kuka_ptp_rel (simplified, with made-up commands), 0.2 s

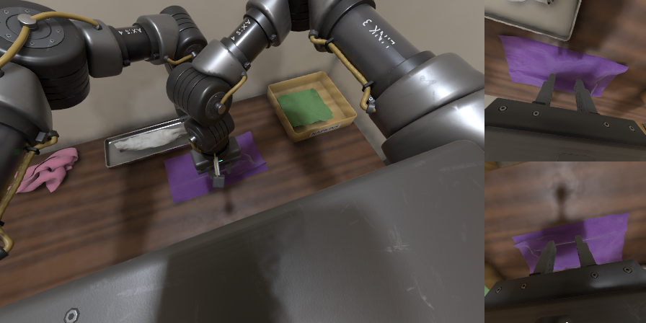R joints 96 2 -113 121 -68 -6 24, 363 -47 104, 0 0 -100, -5 100 0, 36. L joints 93 -14 -117 58 -71 32 -14, 504 -42 106, -28 -2 -96, 5 -100 1, 36. Torso joints 767. Base. Camera 110 -22 643, 43 -16 -89, -34 -94 0

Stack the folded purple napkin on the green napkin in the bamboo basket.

R: PTP_REL {A1 -0.21, A2 -0.11, A3 -0.17, A4 -0.12, A5 0.09, A6 -0.22, A7 -0.03}
L: PTP_REL {A1 -0.22, A2 0.08, A3 0.26, A4 0.03, A5 -0.19, A6 -0.35, A7 -0.07}
SET_torso({t1 -10.7})
